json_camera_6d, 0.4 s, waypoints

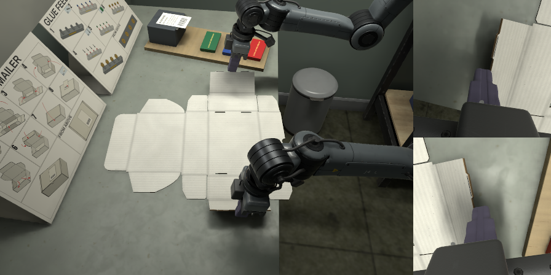R 86 -234 1118, -17 61 77, 0 -79 62, 0. L 83 174 789, -17 62 76, 0 -78 63, 0. Base. Camera 791, 0 -63 -78
{"right": {"position": [0.086, -0.234, 1.118], "rotation": [-0.985, -0.111, -0.134, 0.005, -0.786, 0.618], "gripper": 0.000}, "left": {"position": [0.083, 0.174, 0.789], "rotation": [-0.985, -0.113, -0.132, 0.004, -0.775, 0.631], "gripper": 0.000}, "base": [0.000, 0.000, 0.000]}

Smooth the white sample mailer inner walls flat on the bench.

{"right": {"position": [0.060, -0.237, 1.138], "rotation": [-0.983, -0.118, -0.141, 0.004, -0.780, 0.625], "gripper": 0.000}, "left": {"position": [0.057, 0.194, 0.791], "rotation": [-0.984, -0.117, -0.138, 0.004, -0.777, 0.629], "gripper": 0.000}, "base": [0.000, 0.000, 0.000]}
